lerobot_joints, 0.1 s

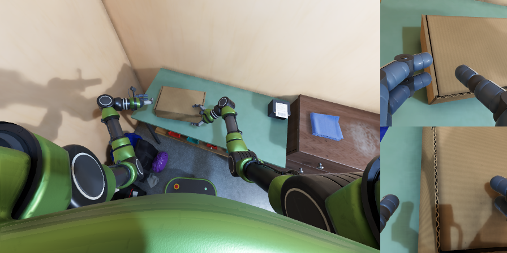R joints -6 17 69 45 -101 -15, 571 14 855, 33 77 -54, 91 -10 41, 99, tips 0 -57 145, 12 56 147, -12 62 146. L joints 30 8 96 71 -103 41, 596 292 976, 73 -35 -59, -34 -93 14, 24, tips 0 21 146, 12 -20 147, -12 -20 146. Torso joints 677. Base. Camera 95 6 1661, 44 3 -90, 7 -100 0
{"right_j1.pos": -6.5, "right_j2.pos": 16.7, "right_j3.pos": 68.9, "right_j4.pos": 44.5, "right_j5.pos": -101.4, "right_j6.pos": -14.7, "right_grip.pos": 79, "right_thumb_x.pos": 0.0, "right_thumb_y.pos": -57.2, "right_thumb_z.pos": 145.4, "right_index_x.pos": 11.5, "right_index_y.pos": 55.8, "right_index_z.pos": 146.7, "right_middle_x.pos": -11.5, "right_middle_y.pos": 62.1, "right_middle_z.pos": 145.9, "left_j1.pos": 29.8, "left_j2.pos": 8.3, "left_j3.pos": 95.5, "left_j4.pos": 71.0, "left_j5.pos": -102.6, "left_j6.pos": 41.4, "left_grip.pos": 19, "left_thumb_x.pos": 0.0, "left_thumb_y.pos": 21.0, "left_thumb_z.pos": 146.0, "left_index_x.pos": 11.5, "left_index_y.pos": -20.1, "left_index_z.pos": 146.8, "left_middle_x.pos": -11.5, "left_middle_y.pos": -20.0, "left_middle_z.pos": 146.4, "t1.pos": 676.9, "forward.pos": 0.0, "left.pos": 0.0, "turn_left.pos": 0.0}

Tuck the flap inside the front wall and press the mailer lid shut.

{"right_j1.pos": -6.6, "right_j2.pos": 16.4, "right_j3.pos": 70.4, "right_j4.pos": 44.8, "right_j5.pos": -102.4, "right_j6.pos": -13.4, "right_grip.pos": 76, "right_thumb_x.pos": 0.0, "right_thumb_y.pos": -57.7, "right_thumb_z.pos": 145.4, "right_index_x.pos": 11.5, "right_index_y.pos": 56.2, "right_index_z.pos": 146.6, "right_middle_x.pos": -11.5, "right_middle_y.pos": 54.1, "right_middle_z.pos": 146.9, "left_j1.pos": 29.8, "left_j2.pos": 8.3, "left_j3.pos": 95.5, "left_j4.pos": 71.0, "left_j5.pos": -102.6, "left_j6.pos": 41.4, "left_grip.pos": 19, "left_thumb_x.pos": 0.0, "left_thumb_y.pos": 21.1, "left_thumb_z.pos": 146.0, "left_index_x.pos": 11.5, "left_index_y.pos": -20.2, "left_index_z.pos": 146.8, "left_middle_x.pos": -11.5, "left_middle_y.pos": -19.6, "left_middle_z.pos": 146.4, "t1.pos": 676.8, "forward.pos": 0.0, "left.pos": 0.0, "turn_left.pos": 0.0}
